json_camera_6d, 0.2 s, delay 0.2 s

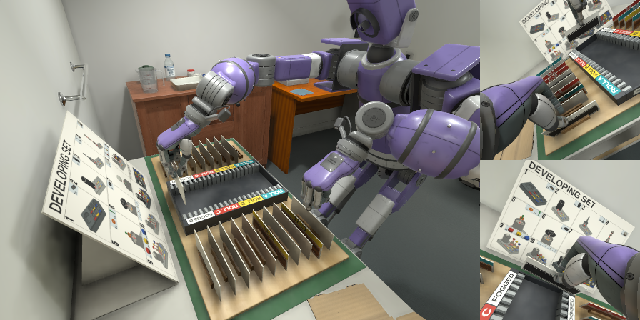R -158 32 635, -4 90 43, -94 12 -33, 0, tips 15 42 124, 16 54 125, 6 44 63, -10 42 56. L 173 104 594, 0 85 52, 90 -23 38, 2, tips 15 -34 125, 16 -59 126, 6 -44 74, -10 -40 66. Base. Camera 1348, 0 -85 -52
{"right": {"position": [-0.158, 0.032, 0.635], "rotation": [0.351, 0.414, -0.840, -0.936, 0.121, -0.331], "gripper": 0.000, "thumb": [0.015, 0.042, 0.124], "index": [0.016, 0.054, 0.125], "middle": [0.006, 0.044, 0.063], "ring": [-0.010, 0.042, 0.056]}, "left": {"position": [0.173, 0.104, 0.594], "rotation": [-0.443, -0.470, 0.763, 0.896, -0.231, 0.378], "gripper": 0.002, "thumb": [0.015, -0.034, 0.125], "index": [0.016, -0.059, 0.126], "middle": [0.006, -0.044, 0.074], "ring": [-0.010, -0.040, 0.066]}, "base": [0.000, 0.000, 0.000]}

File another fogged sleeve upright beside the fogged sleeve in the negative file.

{"right": {"position": [-0.158, 0.057, 0.649], "rotation": [0.385, 0.407, -0.828, -0.923, 0.143, -0.358], "gripper": 0.000, "thumb": [0.016, 0.053, 0.120], "index": [0.018, 0.043, 0.121], "middle": [0.006, 0.044, 0.063], "ring": [-0.010, 0.042, 0.056]}, "left": {"position": [0.172, 0.113, 0.600], "rotation": [-0.443, -0.470, 0.763, 0.897, -0.232, 0.378], "gripper": 0.002, "thumb": [0.015, -0.033, 0.125], "index": [0.016, -0.060, 0.126], "middle": [0.006, -0.044, 0.075], "ring": [-0.010, -0.040, 0.066]}, "base": [0.000, 0.000, 0.000]}
